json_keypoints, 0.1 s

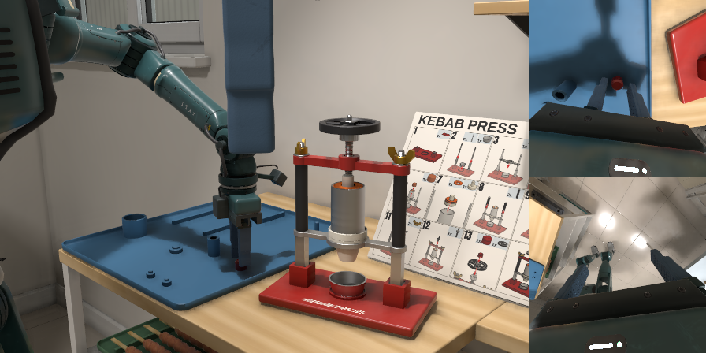R 377 -325 383, 0 0 -100, 0 -100 0, 110. L 356 360 32, 0 0 -100, 30 -95 0, 36. Base. Camera 376 -652 425, 3 97 -24, 100 -3 -2
{"right": {"points": [377.4, -325.1, 502.9, 377.6, -260.2, 382.9, 377.4, -390.2, 382.9]}, "left": {"points": [356.4, 360.2, 151.6, 364.6, 333.4, 31.7, 347.8, 386.4, 31.6]}, "base": [0.0, 0.0, 0.000]}

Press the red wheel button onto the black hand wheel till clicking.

{"right": {"points": [377.5, -325.1, 502.9, 377.6, -260.1, 382.9, 377.5, -390.1, 382.9]}, "left": {"points": [355.6, 360.9, 140.6, 364.0, 334.2, 20.7, 347.1, 387.1, 20.6]}}
